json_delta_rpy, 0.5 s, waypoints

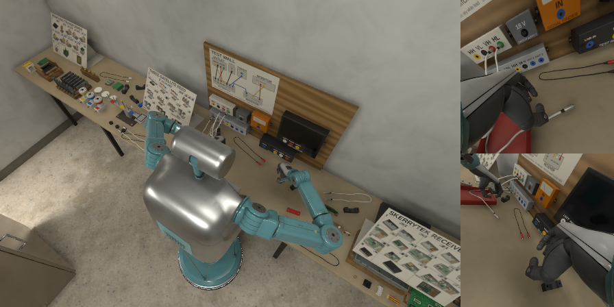R 412 -197 180, -14 22 -96, 84 54 0, 11, tips 18 29 107, 17 66 108, 7 43 74. L 441 179 81, 7 -27 -96, -95 -32 2, 10, tips 17 -29 106, 17 -66 108, 6 -43 74. Base. Camera -267 -345 1418, 45 30 -84, 56 -83 1

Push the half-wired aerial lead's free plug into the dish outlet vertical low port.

{"right": {"position": {"x": -0.1, "y": 0.1, "z": -0.2}, "thumb": {"thumb_x": -0.4, "thumb_y": 0.0, "thumb_z": -0.4}, "index": {"index_x": 0.0, "index_y": -0.3, "index_z": 0.2}, "middle": {"middle_x": 0.0, "middle_y": 0.6, "middle_z": -0.2}}, "left": {"position": {"x": -0.4, "y": -32.6, "z": -48.8}, "rotation": {"roll": 3.0, "pitch": -0.2, "yaw": -0.2}, "thumb": {"thumb_x": 0.1, "thumb_y": 0.1, "thumb_z": -0.1}, "index": {"index_x": -0.1, "index_y": 0.1, "index_z": -0.1}, "middle": {"middle_x": 0.0, "middle_y": -0.2, "middle_z": -0.6}}, "base": {"forward": -0.1, "left": 0.0, "turn_left": 0.0}}
